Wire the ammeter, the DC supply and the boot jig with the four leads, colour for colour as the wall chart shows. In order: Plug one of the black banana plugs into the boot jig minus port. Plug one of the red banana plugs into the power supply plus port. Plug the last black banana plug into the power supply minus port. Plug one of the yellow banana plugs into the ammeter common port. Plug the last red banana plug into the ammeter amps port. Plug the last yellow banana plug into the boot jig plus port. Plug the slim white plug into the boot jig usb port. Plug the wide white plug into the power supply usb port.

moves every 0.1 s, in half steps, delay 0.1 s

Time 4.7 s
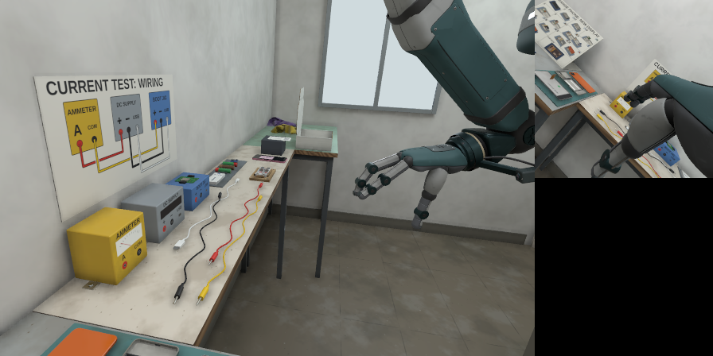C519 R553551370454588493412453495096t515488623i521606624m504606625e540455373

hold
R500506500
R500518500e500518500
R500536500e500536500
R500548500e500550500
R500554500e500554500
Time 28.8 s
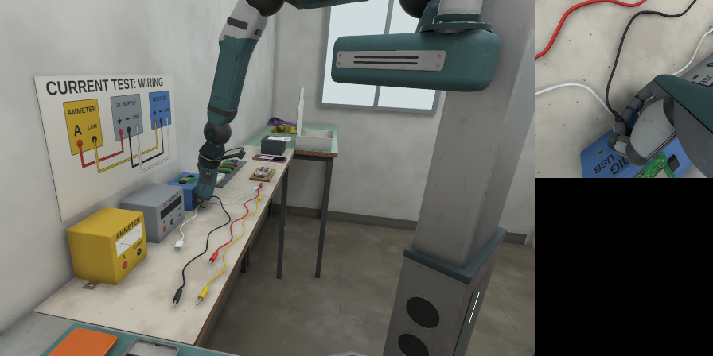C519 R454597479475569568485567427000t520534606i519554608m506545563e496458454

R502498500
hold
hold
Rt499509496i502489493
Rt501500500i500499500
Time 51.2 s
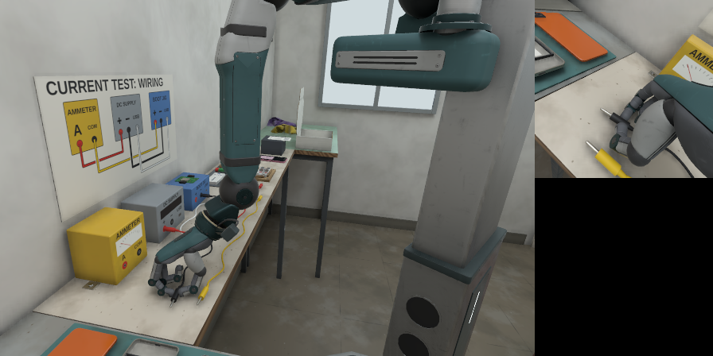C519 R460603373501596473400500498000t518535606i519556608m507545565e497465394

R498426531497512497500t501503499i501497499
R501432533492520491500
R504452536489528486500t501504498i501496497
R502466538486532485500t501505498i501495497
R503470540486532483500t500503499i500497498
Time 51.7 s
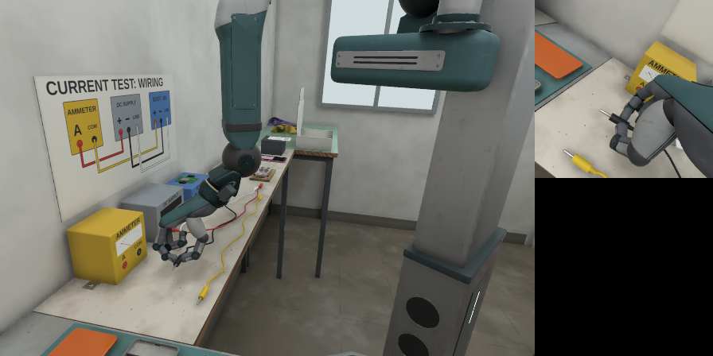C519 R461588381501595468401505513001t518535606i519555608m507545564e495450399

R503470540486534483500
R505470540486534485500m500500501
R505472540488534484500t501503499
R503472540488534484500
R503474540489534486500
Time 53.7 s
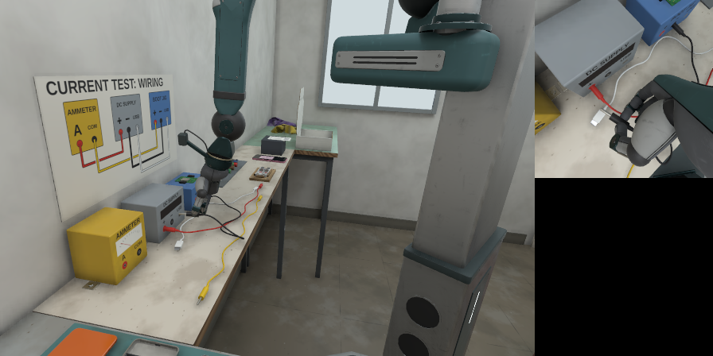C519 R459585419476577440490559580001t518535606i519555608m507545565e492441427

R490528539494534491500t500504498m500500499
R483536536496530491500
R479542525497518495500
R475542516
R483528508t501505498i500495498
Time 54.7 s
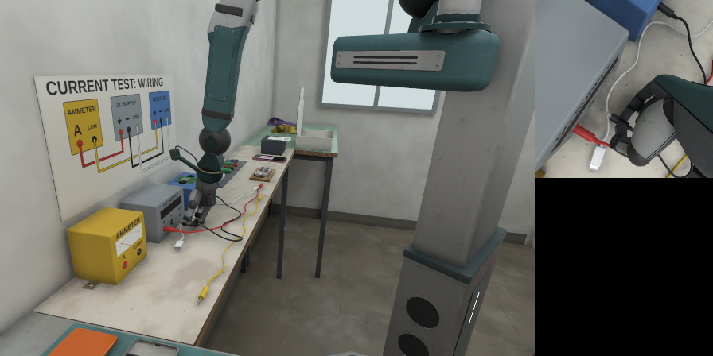C519 R453597429467576445516563576000t518535606i519555608m507545563e491454433

R483498506
R483498506500502500500
R486500503
R490500502
R492500502
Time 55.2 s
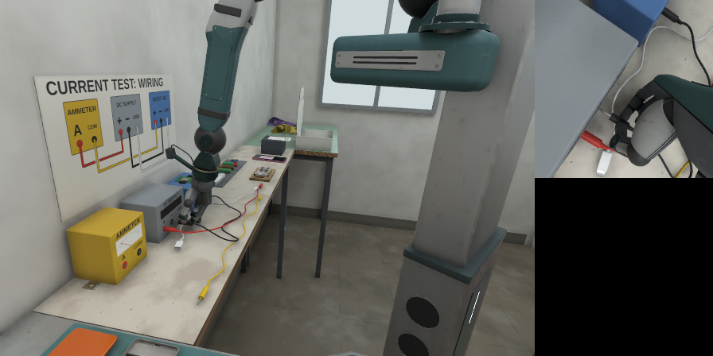C519 R450596430466576445517563576000t518535606i519555608m507545564e491454433

R494500501
hold
hold
hold
R494502501500498500500t501505498i501495497m500499501
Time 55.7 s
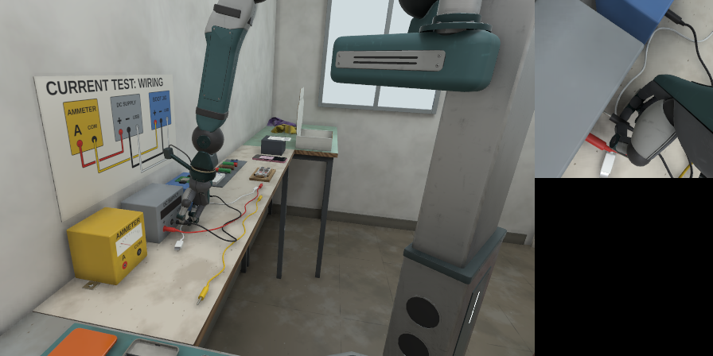C519 R449596430466576445517563576000t518535606i519555608m507545564e491455433

R490502502t501508496i501492495
Rt501509496i501491495m500500499
R494500501t502511495i502490494
Rt502512494i502488493m500501498
Rt503514493i503486491
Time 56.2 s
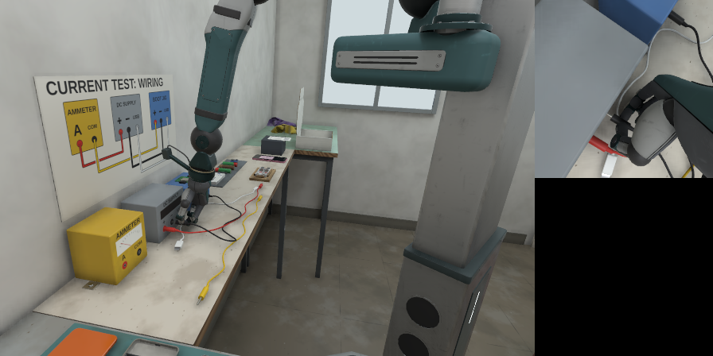C519 R448597431467576445516562576000t517536606i520555608m507545564e491455433

Rt502515491i500484488
Rt503517490i501483487
hold
hold
R492500502
R488498501
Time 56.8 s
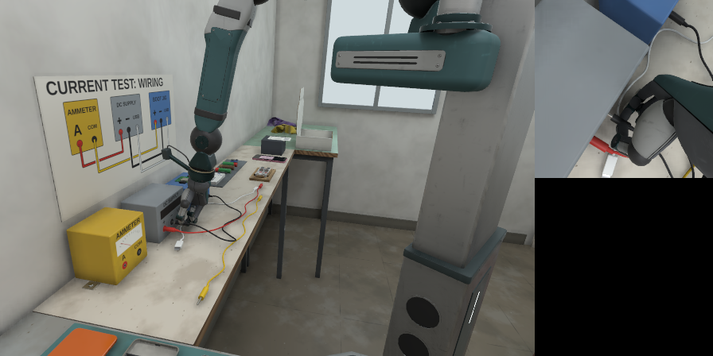C519 R448597431467576445516562576000t517536606i519555608m507545563e491455433

R482498502
R484498501
R482496502
R478496503
R474496504
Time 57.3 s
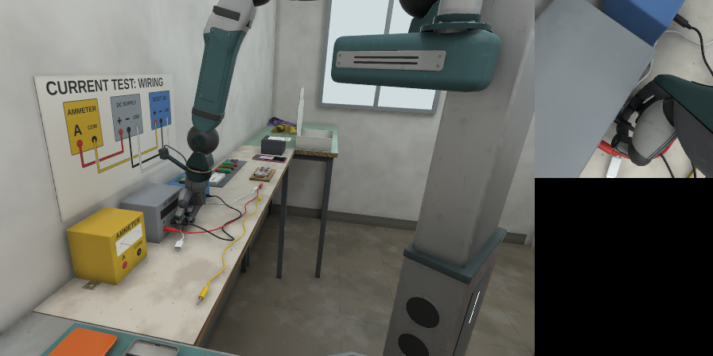C519 R446597431467576445516562576000t516536606i519555608m507545563e491456433

R472496504
R478498503
hold
hold
R492496500
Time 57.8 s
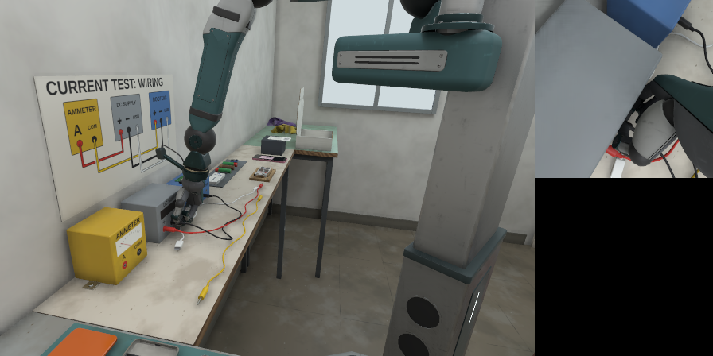C519 R445597431467576445517562576000t515536606i519555608m507545563e491457434

R502496498500498502500
R503496497
hold
hold
hold
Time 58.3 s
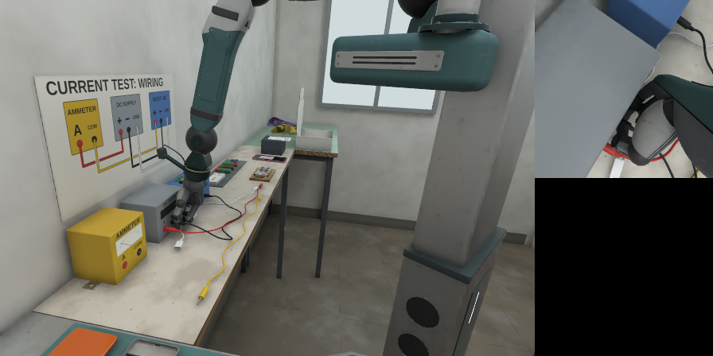C519 R445597431467576445516562576000t517537606i519555608m507545563e491456433

Rt501509495i501491494
Rt500499500i500499500
Rt500498500i500502500
Rt500495501i500504500
Rt501493499i500509499m500499503
Rt501493502i500509499m500499506
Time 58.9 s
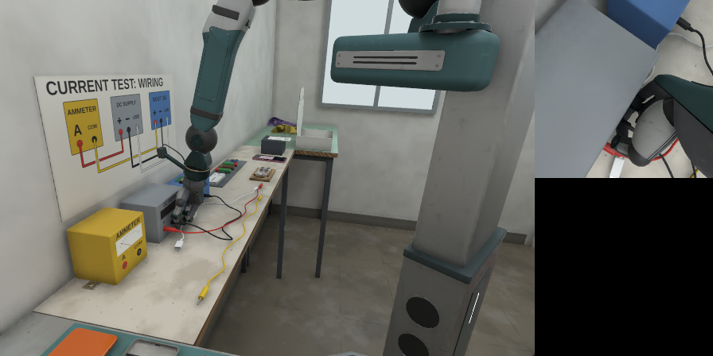C519 R445596431467576445516562577002t517535606i518558609m507545563e491456433

Rt501497500i499506499m500498507
Ri499501500m500499507
Rm500500505
hold
Ri500499500m500501502
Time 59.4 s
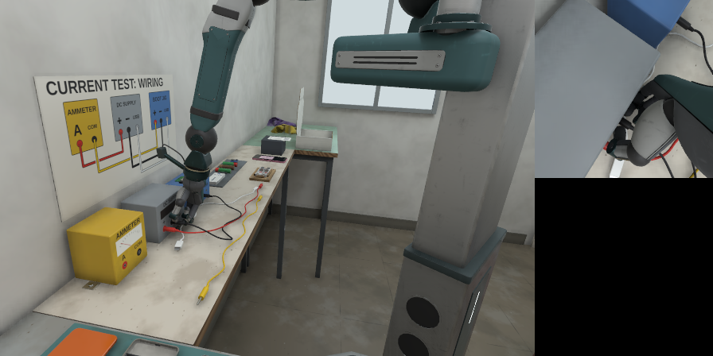C519 R445596431467576445515562577010t518529606i517566608m507543572e491456433

hold
hold
R512482510500502500500t500499501i500501500
R524460517500504500500
R537440508500500502500t500499500
R543438491501492504500
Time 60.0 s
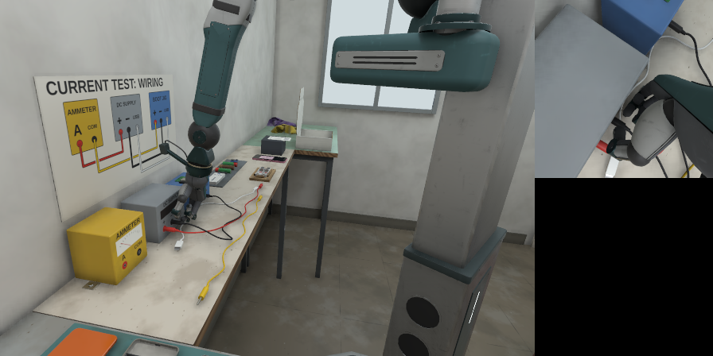C519 R447593432466576445516562576011t518529607i517566608m507544574e492451435

R535460472504480507500
R520488461506470509500
R511504455506464511500
R510508453507464513500
R511508455507464513500
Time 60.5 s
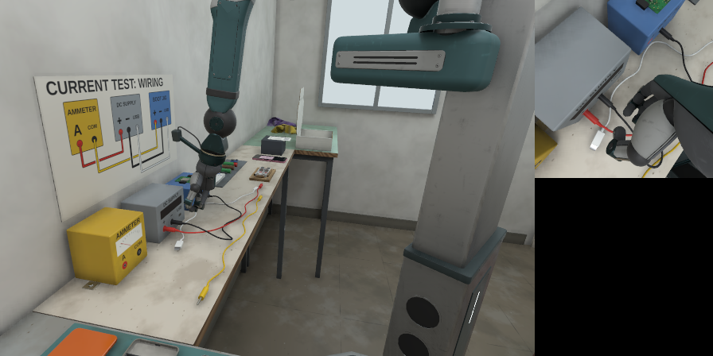C519 R455585426472576442497560580011t518529606i517566608m507544574e492442431

R511508455509464512500
R511506455509464512500
R513508454509464514500
R515508454509464514500
R515508454509464514500
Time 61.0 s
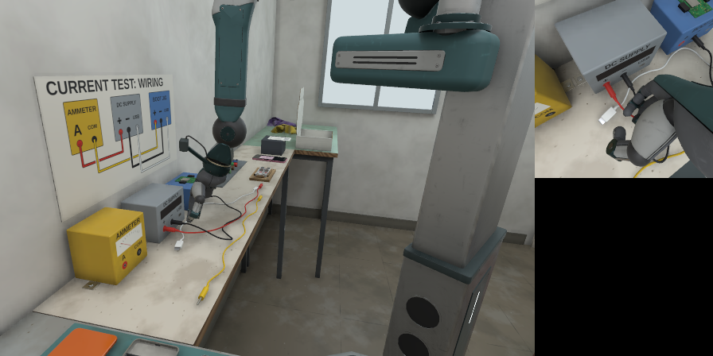C519 R457586416481578440469553579011t518529606i517566608m507544574e492444424

R515506454509466514500
R515506454509466514500
R517506453511466514500
R517506455511466514500
R517506455511466514500
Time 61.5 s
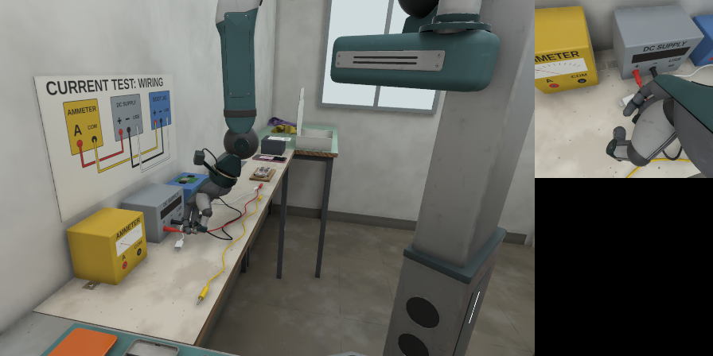C519 R462589403490582444437539567011t518529606i517566608m507544574e492448416

R517508455511466514500
R519508457512466516500
R521506457512466516500
R521506457512466516500
R521508457512468516500
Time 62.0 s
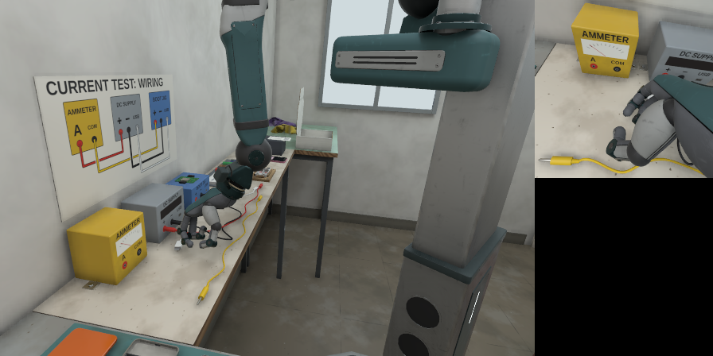C519 R466591393496587450415523547011t518529606i517566608m507544574e493452408

R521508457512468516500
R521506457512468518500
R524506458512468518500
R522506460512470518500
R515504474506480511500
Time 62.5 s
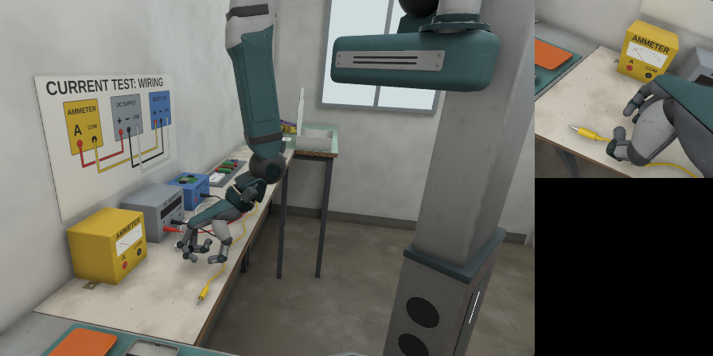C519 R471592384496591458403507524011t518529606i517566608m507544574e495457399

hold
hold
hold
R500516482500496500500
R499532467500492500500
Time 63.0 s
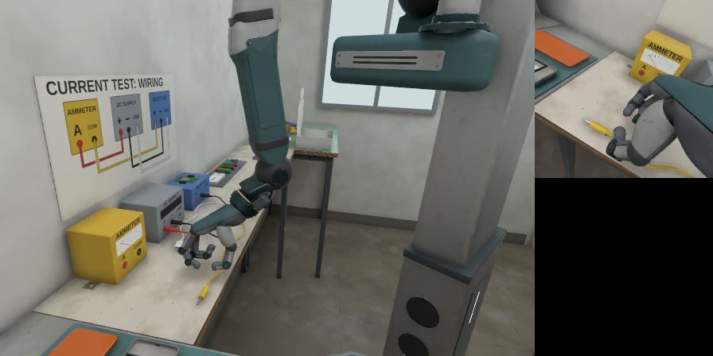C519 R473593380495592462401500513011t518529606i517566608m507544574e496458396

R499538467500492500500
R500532480
R500528490500498500500
R500524498
R500516500
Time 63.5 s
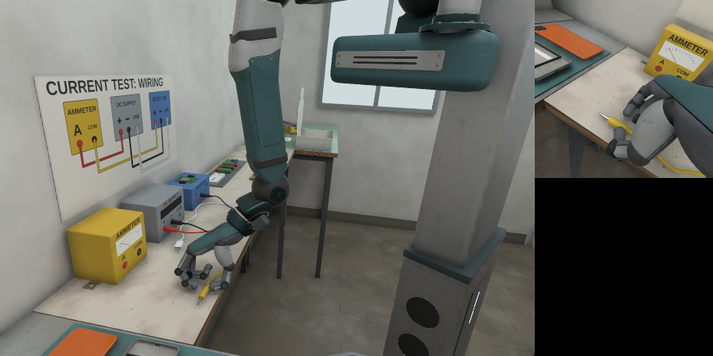C519 R473601374497592461400500509011t518529606i517566608m507544574e498466392

hold
hold
Rt500505500i500495500
hold
hold
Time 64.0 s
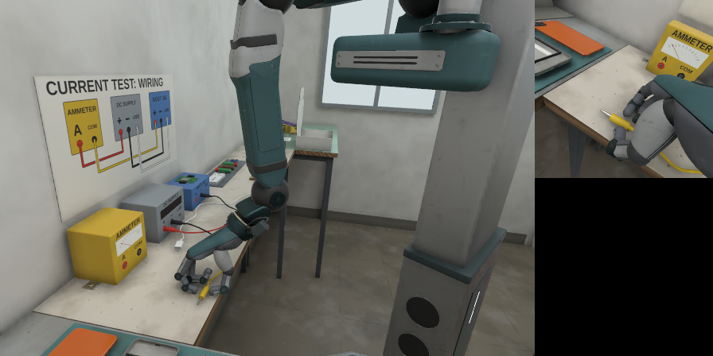C519 R473603374497592462400500508010t518529606i518565608m507544574e498468392

Ri501495500
hold
Rt500501501i501496501
Rt499502501i500496501
Rt499503500i500495500
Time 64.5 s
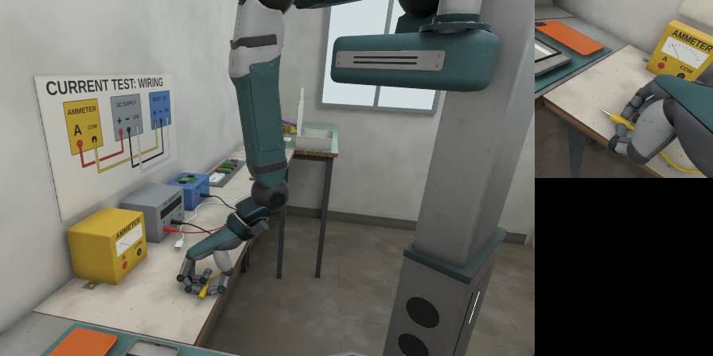C519 R473603374497592462400500508002t518533606i519558608m507544574e498468392

Rt500500499i500499499
Rt500502498i500498498m500500497
hold
Rt500504499i500497499m500500497
Rt500503499m500500497
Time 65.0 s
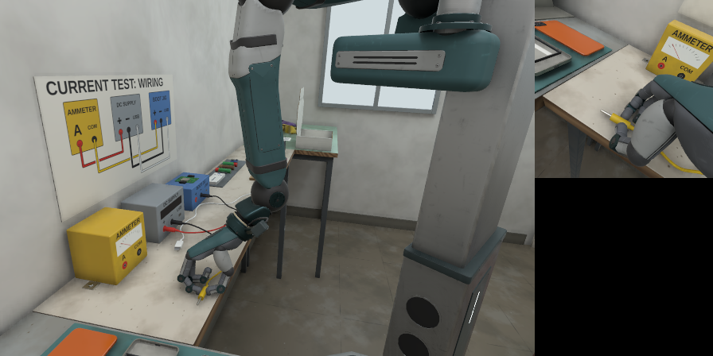C519 R473603374497592462400500508001t518534606i519556607m507544571e498468392

hold
Ri501496499m500500497
hold
Rm500500497
R502500502t500504498i500496498m500500497
R503490512500502500500t501507497i501494497m500500497
